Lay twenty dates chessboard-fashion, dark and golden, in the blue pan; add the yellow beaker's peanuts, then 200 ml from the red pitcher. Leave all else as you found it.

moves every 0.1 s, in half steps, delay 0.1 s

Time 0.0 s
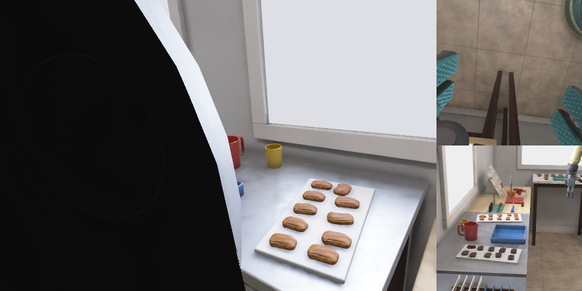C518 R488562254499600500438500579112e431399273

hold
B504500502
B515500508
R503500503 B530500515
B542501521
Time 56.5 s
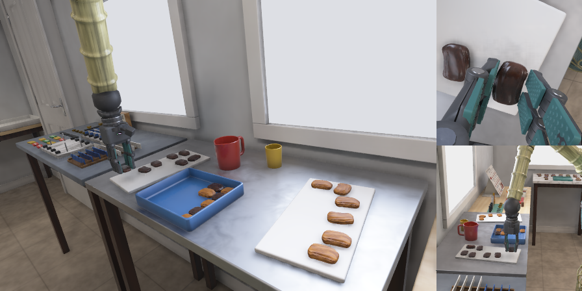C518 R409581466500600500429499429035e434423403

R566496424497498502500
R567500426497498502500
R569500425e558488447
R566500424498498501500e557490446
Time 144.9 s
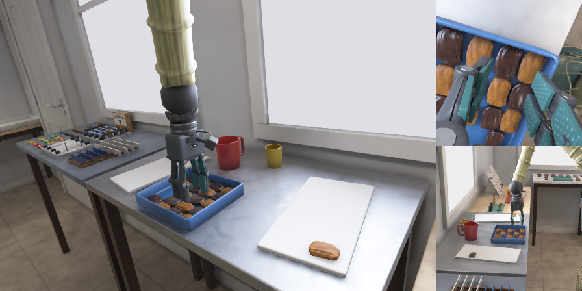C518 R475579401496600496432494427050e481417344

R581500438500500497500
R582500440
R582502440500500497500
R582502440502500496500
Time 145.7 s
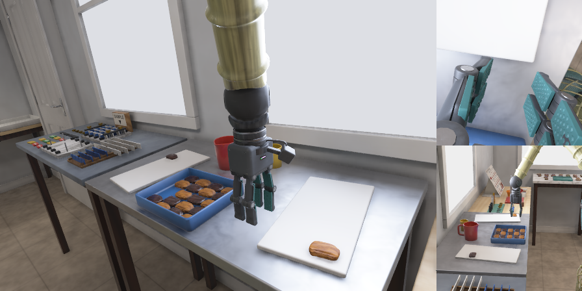C518 R511580373498600498431497428050e493424307

R582504440500500497500e510524433
R579504442502500496500e510526436
R570508446e509526448
R560512456e510524463
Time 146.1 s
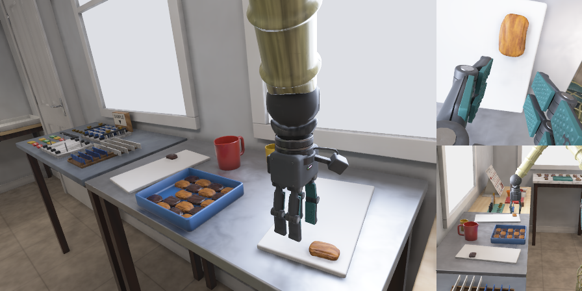C518 R529581360499600500431499428050e495431291

R541516472500502497500e509520481
R522516486e508514494
R508510494e504506502
Re501500504
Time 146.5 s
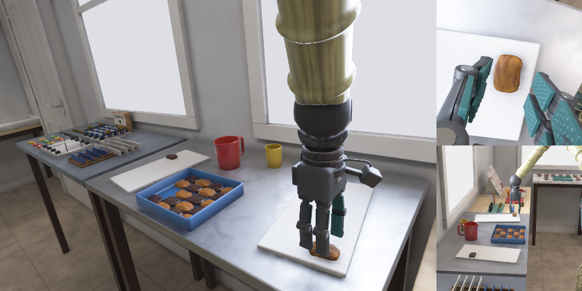C518 R537584354499600500431500428050e498436285

hold
hold
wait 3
R497498502
hold
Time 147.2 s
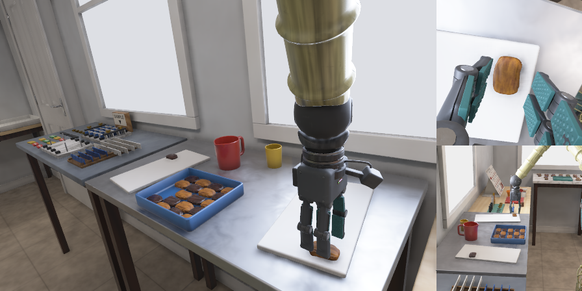C518 R537585354500600500431500428050e498436285

hold
hold
R501508502499484498500
R505518504499470498500
R502524503500478500500
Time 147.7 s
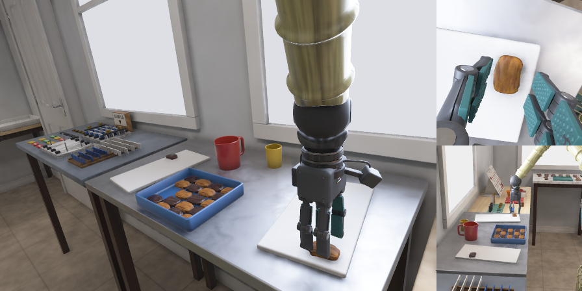C518 R537585354500600500434500425050e498436286

R501522502
R500516500e508514501
R498508501
hold
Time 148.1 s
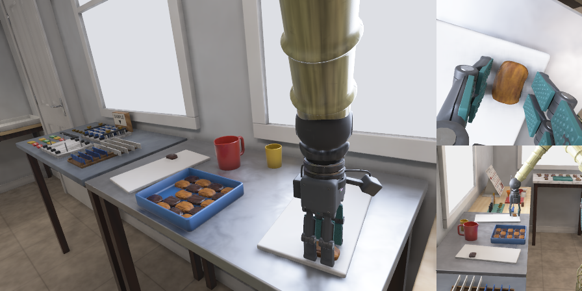C518 R537590355500600500442500419050e500440286

R498500501
R498500501500500500484
hold
hold
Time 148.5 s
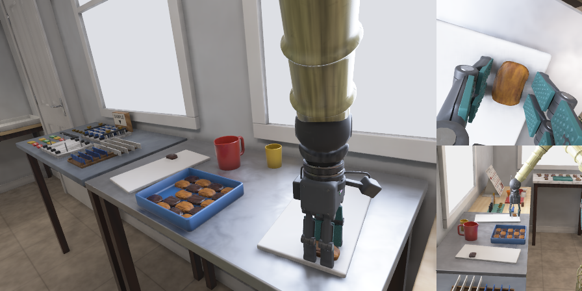C518 R537591355500600500442500419049e501441286

hold
hold
hold
R495476504
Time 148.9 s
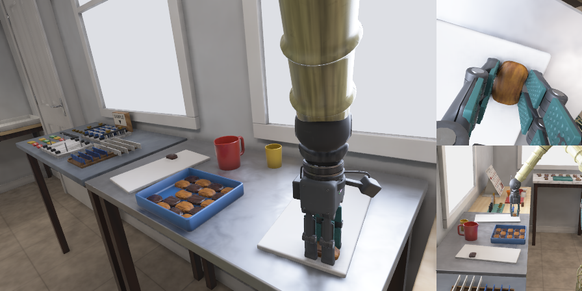C518 R537591355500600500442500419036e501440286

R488452511
R463446534500502500500
R437458556e482460540
R425476570500502500500e487464559
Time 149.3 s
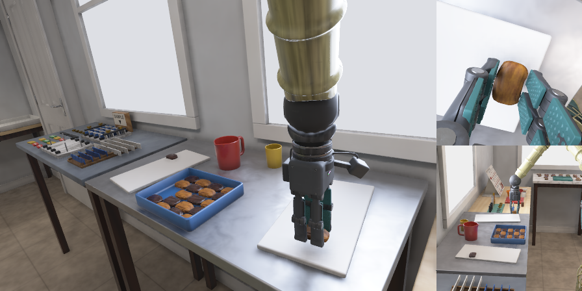C518 R532582360500600500441500419036e498435287

R420490574500504500500e489468573
R420498574
R418498575501502502500
R418498575501504502500
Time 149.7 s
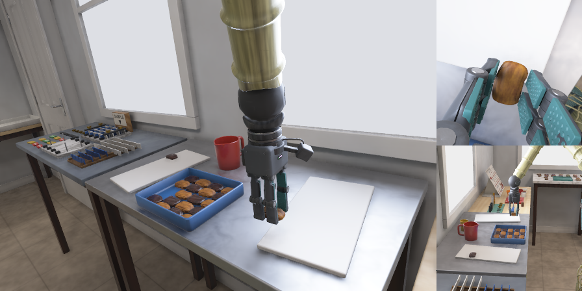C518 R515580376501600500439500420036e494427303

R418498575e482480587
R418500575500504500500e480484587
R420500574e475484588
R420500574501502502500e472486590
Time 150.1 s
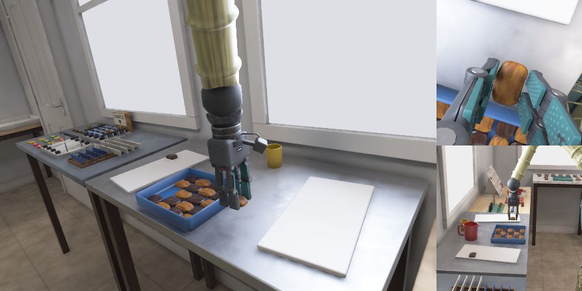C518 R497580392501600499437500422036e490422323

R420500574501502502500e468488588
R420500574501504502500
R420500574501504502500
R421500575
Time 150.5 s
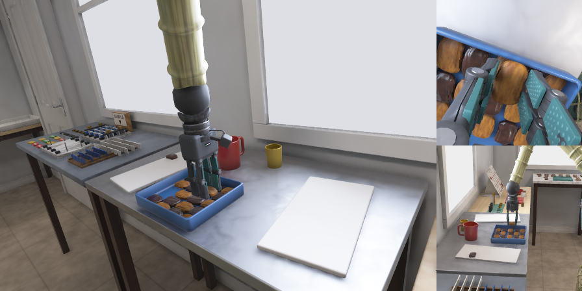C518 R480580408501600499435500424036e482419344

R421500575501502502500
R422500572501504502500e460502574
R423502571e459504572
R430502564500504500500e460506564
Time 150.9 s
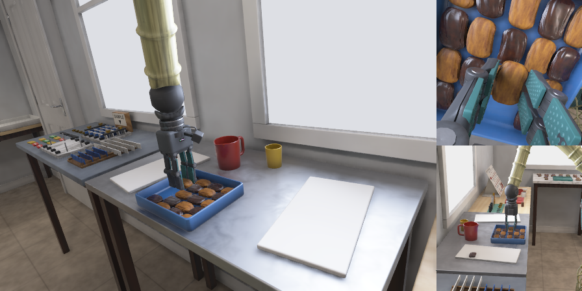C518 R462580424500600499434500425036e472418363

R441504555e465506553
R457506539501502502500
R473508525
R488506511
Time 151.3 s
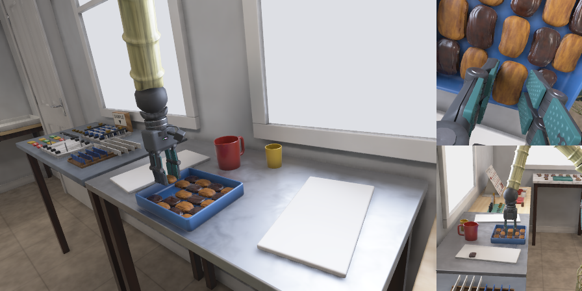C518 R451581435500600499432500426036e464419375

hold
hold
hold
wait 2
R502500499
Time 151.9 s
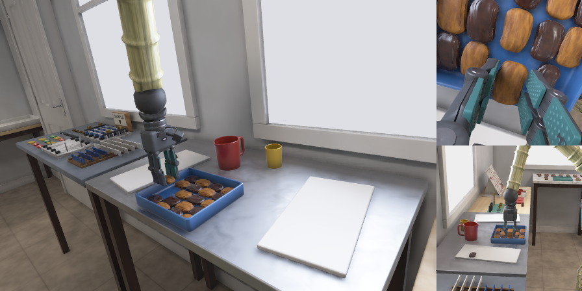C518 R450582436500600500432500426036e463420377

hold
hold
hold
R500526500
R500550500
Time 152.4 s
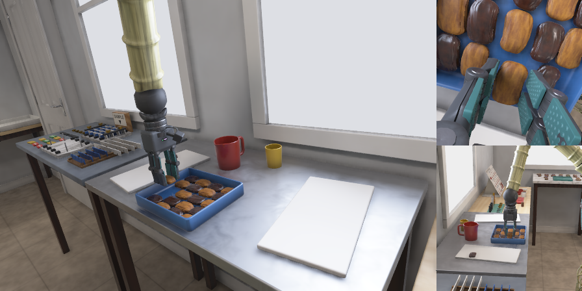C518 R450582436500600500432500426036e464420377

R497546500
R495526496
R484510482
R474500472500502500500
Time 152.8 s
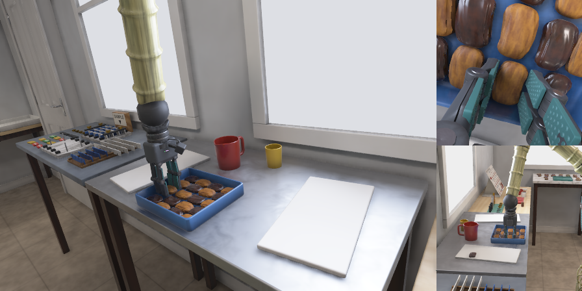C518 R450591435500600499432500426036e462425384

R480494480497502502500
R488494491492500506500
R495496494488500511500
R496500491487500512500
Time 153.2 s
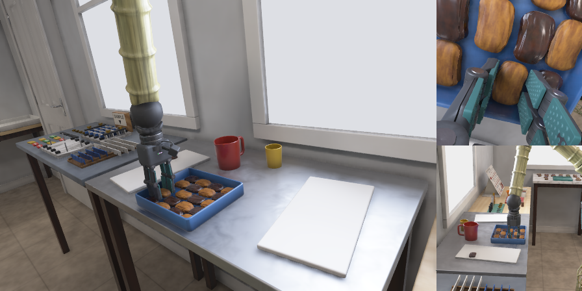C518 R446590431498600497432496427036e462424383

R495500494
R494500499497500502504
R496500501
hold
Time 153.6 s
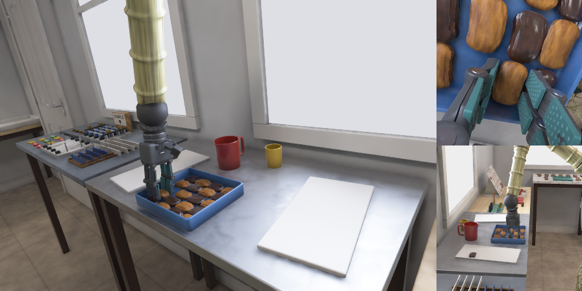C518 R445590430492599491432488428036e470428379

hold
hold
hold
R499464498e506482471
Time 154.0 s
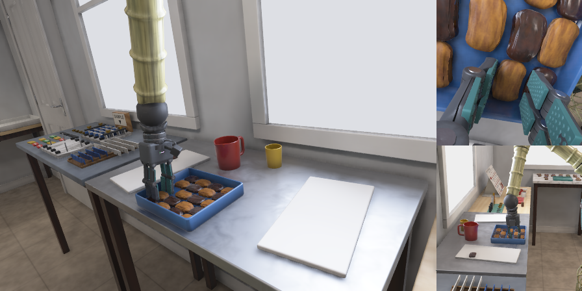C518 R445590430492599490432488428040e470428379

R498434504e506464451
R499440528502500499500e497472472
R495466558503502498510
R494488589503504498500
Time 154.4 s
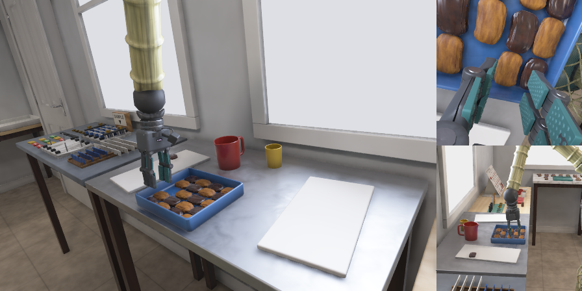C518 R445580432493599491432489427040e471423373

R493496605503502498500
R492498608503502498500
R492500608505502496500
R493502609505504496500
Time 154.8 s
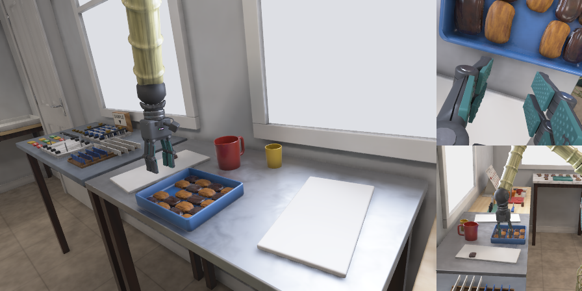C518 R443578454494600493431491429050e467428383

R492502610505504496500e480540557
R492504610
R492506608505502496500
R494508606505504496500
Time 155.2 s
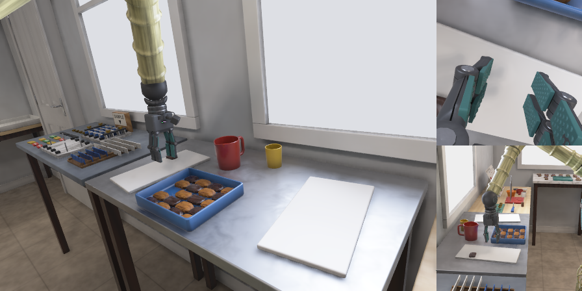C518 R442579478496600495429494430050e462437396

R492510608505504496500
R494512596505504496500
R495516578505502496500
R497518554505502496500
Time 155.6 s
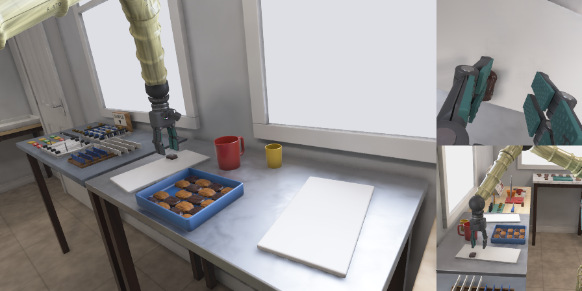C518 R440581500498600498427497432050e455448408

R500518530
R499512513503500498500
hold
hold
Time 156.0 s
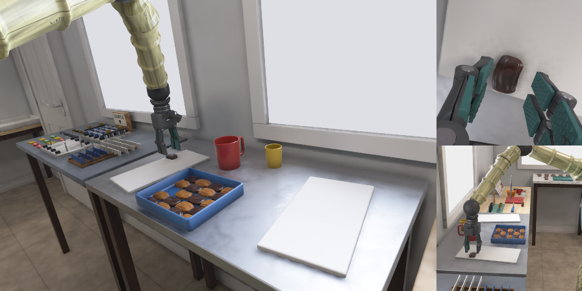C518 R440585509500600499426499432050e452454413

hold
R503520500500502500500
R505538504500504500500e503528510
R502534503e504526509
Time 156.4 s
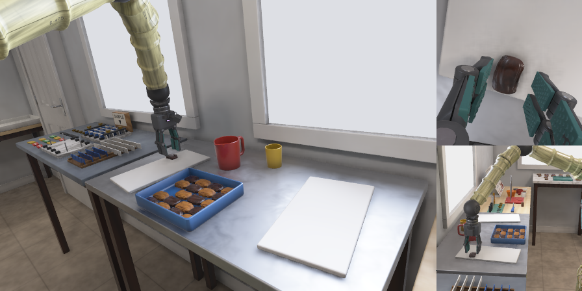C518 R440586508500600500426500433050e451455414

R501514502e502510503
R499502498e500502500
hold
R500500500
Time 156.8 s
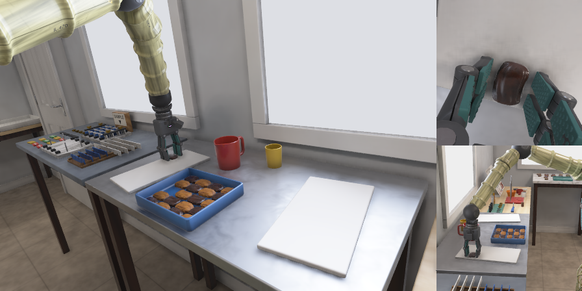C518 R440591509500600500425500434050e452458415

R501500502500500500484
hold
hold
hold
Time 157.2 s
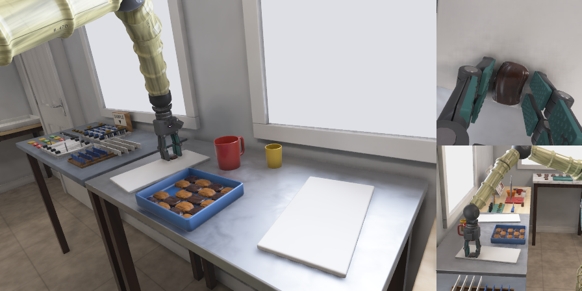C518 R440591509500600500425500434037e452458415

hold
hold
hold
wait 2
R501476494
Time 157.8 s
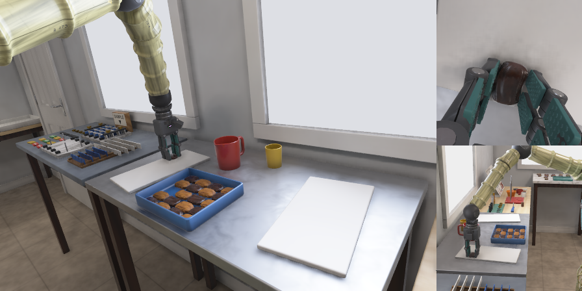C518 R440591509500600500425500434035e452458415

R501452484
R507444452500498500500
R513456416500496500500
R517474398500496500500
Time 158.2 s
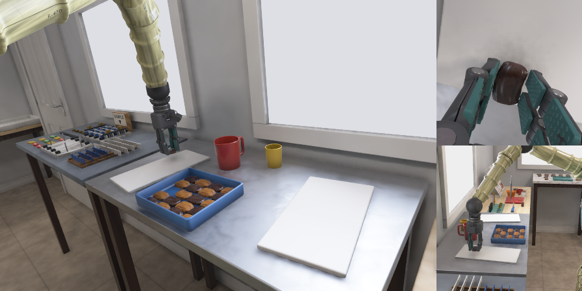C518 R441582502500600500426500433035e453450410

R518490393e532442439
R517498391498496501500
R518500390
R518500390497496500500
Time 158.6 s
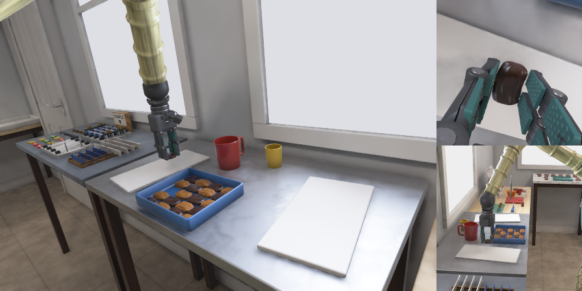C518 R445580478500600501428501431035e459436397

R518502390497496500500
R515504392500496500500
R516504394500496500500e518466447
R516504404497496500500
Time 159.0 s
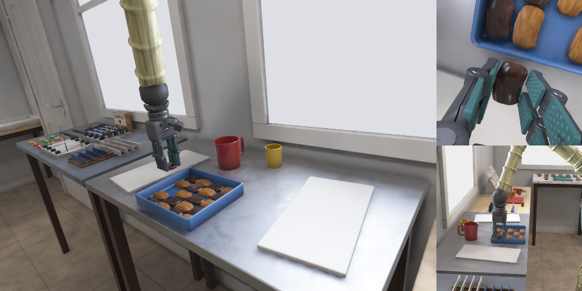C518 R449580454500600501430501429035e462426385

R512506419497496500500
R509508444
R507508465498498501500
R503506483
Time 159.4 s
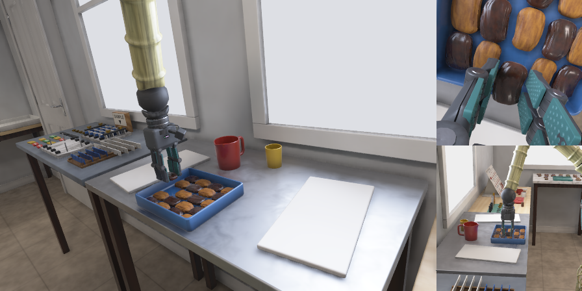C518 R451581439500600501431501427035e464421377

hold
hold
hold
hold
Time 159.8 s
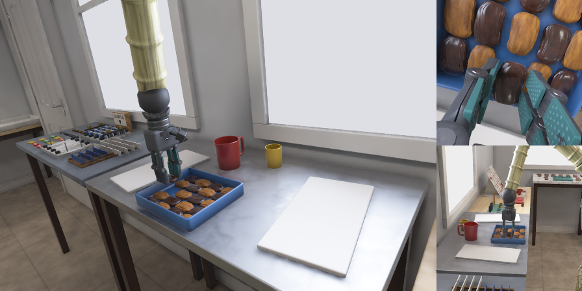C518 R452582437500600500432500427035e465421376

hold
R500522500
R500542500
R498538501
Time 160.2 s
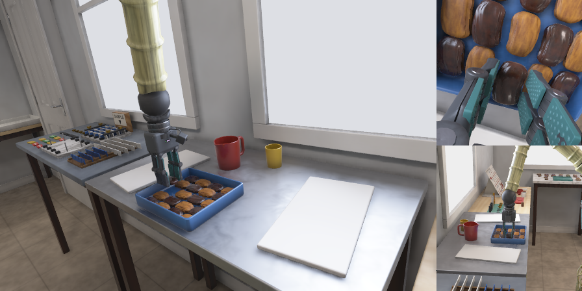C518 R452585437500600500432500427035e465422378

R498522501
R500508500
R500502500502500499504
R500500500
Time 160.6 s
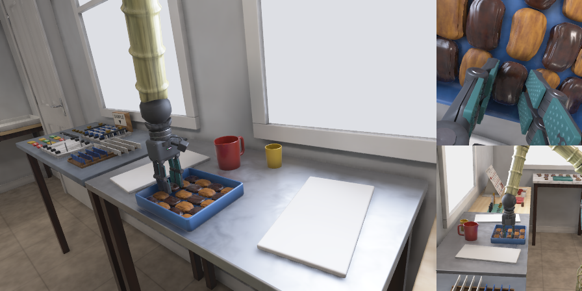C518 R452590437500600500432500427035e464425382

hold
hold
hold
R500500500
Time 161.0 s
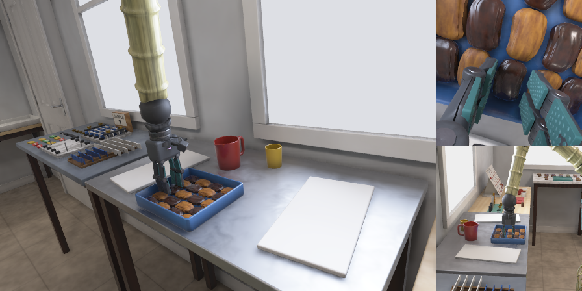C518 R452590437500600501432501427039e464425383

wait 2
R500466500
R503434500500496497540
R521436495506482488500
R546458491513466478500e448446486
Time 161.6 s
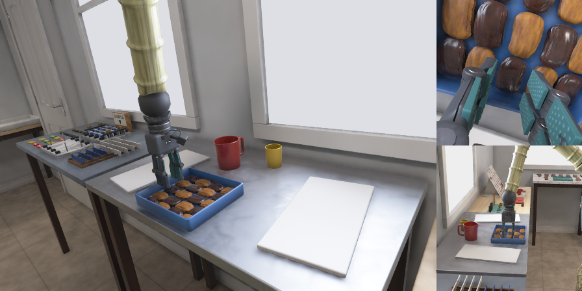C518 R452583438501600501433501426041e463420378

R572476494514458472500e425452510
R587488493512460469500e406462537
R571494495508470477500
R544496500504480485500e429490542
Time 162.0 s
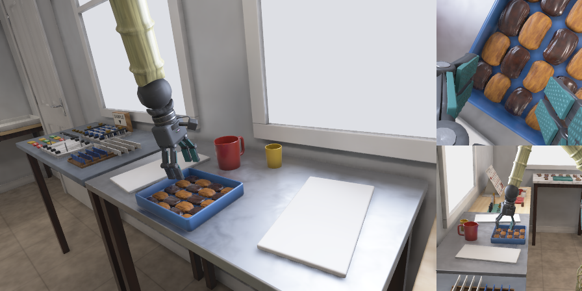C518 R467576436518597513458520412079e449410379

R536498501503486488500e430496547
R533500501502488486500e480502517
R531500502501488487500e539506479
R538500502503486488500e569510459
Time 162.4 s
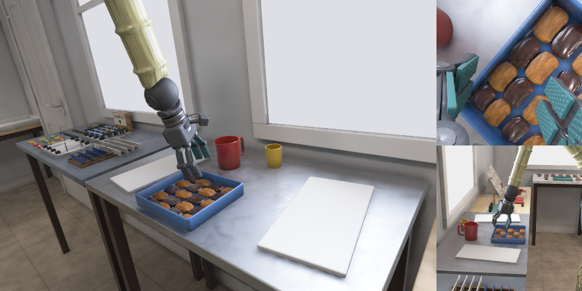C518 R476576436526595519472526408079e440409385

R562498507505478479500e594520446
R581498515505468469500
R592500527503464463500e609546445
R598500532502462459500e589550462
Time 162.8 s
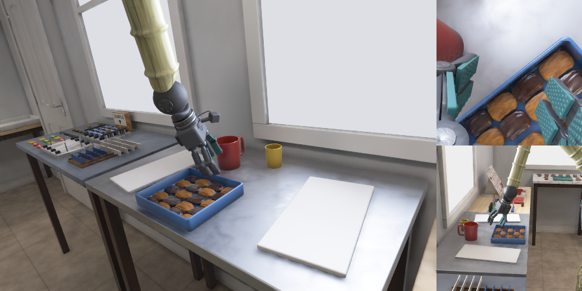C518 R488576438536589526493531405079e458414375

R596502539501464457500e560548491
R590502548500466456500e542548509
R585502554497468455500e526548525
R584504557496468454500e516550538
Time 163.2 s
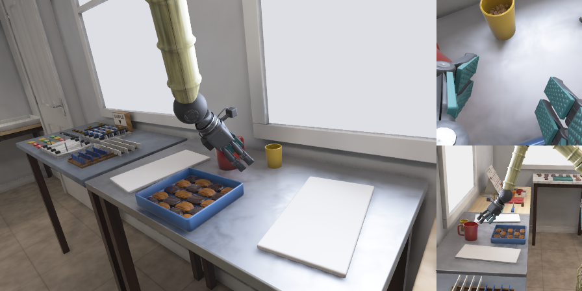C518 R509576446553575539528528408079e472424372

R574504557494472452500e505550551
R559506553492474452500
R537512537493480460500
R520518520497488475500
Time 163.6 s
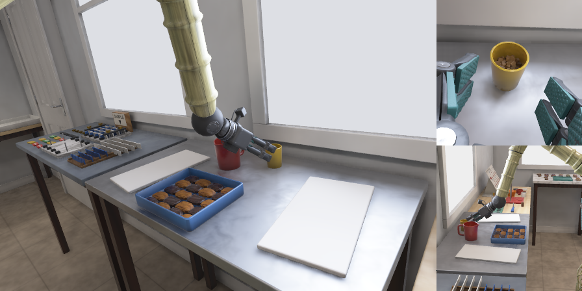C518 R526577458566557549554509416079e473434382

R509514506498494487500
hold
hold
hold
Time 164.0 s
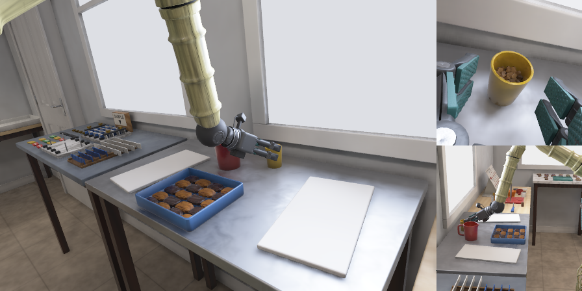C518 R528580461570550552559500420079e473439387

R518512514
R535526527
R537530527
R529522523
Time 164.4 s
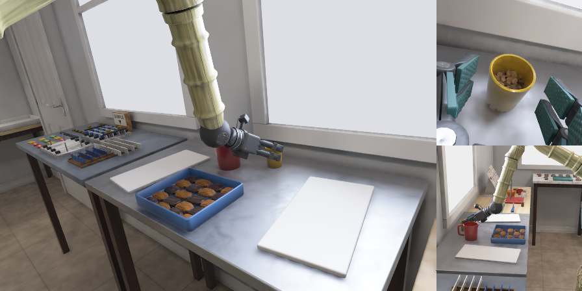C518 R532583464570550551559500419079e474443389

R518512514
R512506509
R506506505
R502504503
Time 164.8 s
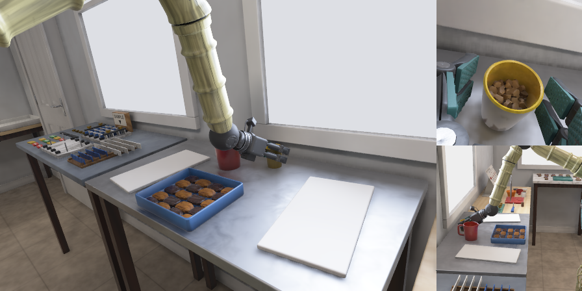C518 R537586468570550551559500419079e476448390

R501500502
R500498500500500500470
hold
hold
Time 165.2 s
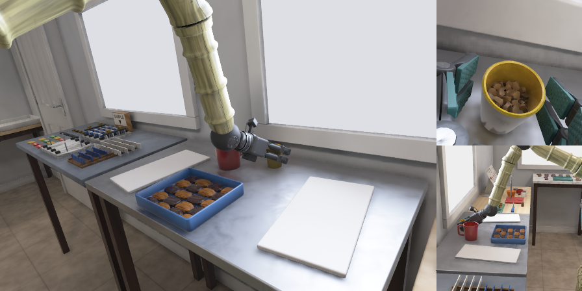C518 R537587468570550551559500420078e476449391

hold
hold
hold
R500498500500500500495
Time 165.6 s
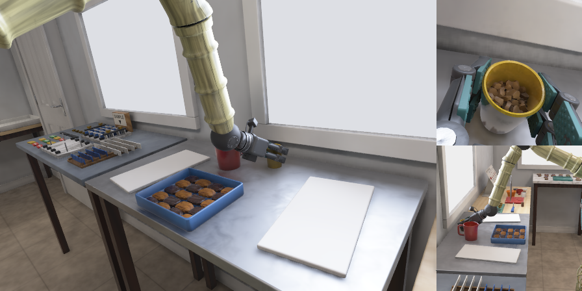C518 R538587468570550551559500420053e476449391

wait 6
R497498500
hold
hold
R498498501
hold
R497494500
R495474496
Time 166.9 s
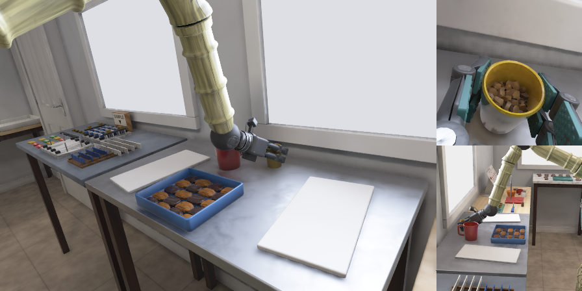C518 R537587468570550551559500419053e476449391

R488450491
R468438474493500508500
R445440456489500515500
R429458440485500521500
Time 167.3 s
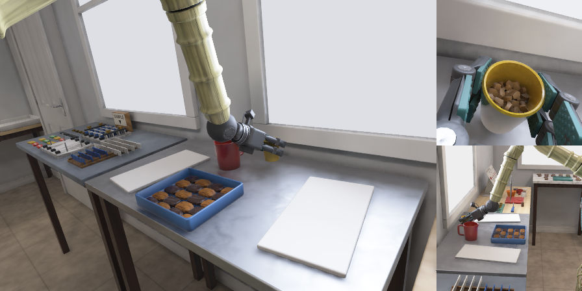C518 R534578465568552551559500420053e472439387

R421480434482500526500
R420494432480500527500
R420500432479500525500
R419502430479500525500e461452481
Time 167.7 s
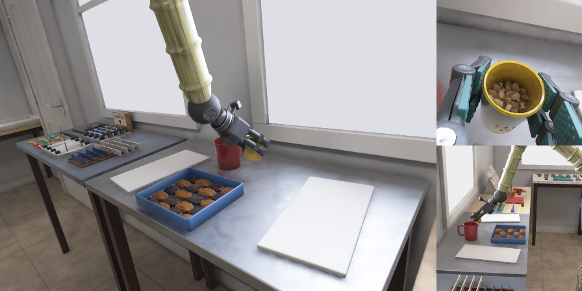C518 R518572452558569543559501420053e463422381

R417502432480502527500e461456481
R419504430480502527500e448458496
R419506430480500527500e435462510
R416506433480500527500e429466518
